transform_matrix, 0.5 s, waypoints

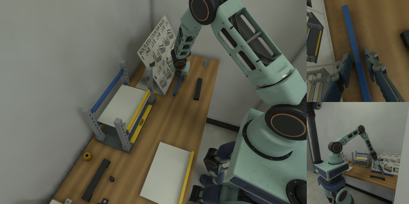R 469 -359 832, 7 -49 -87, -99 -15 0, 28. Base. Camera 216 395 1564, 33 -53 -79, -87 -50 -3
matrix: 0.126 -0.989 0.072 0.469 -0.860 -0.145 -0.490 -0.359 0.495 0.000 -0.869 0.832; gripper: 0.028
base: 0.000 0.000 0.000

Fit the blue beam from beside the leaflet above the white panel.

matrix: 0.130 -0.989 0.074 0.470 -0.859 -0.150 -0.490 -0.358 0.496 0.000 -0.869 0.827
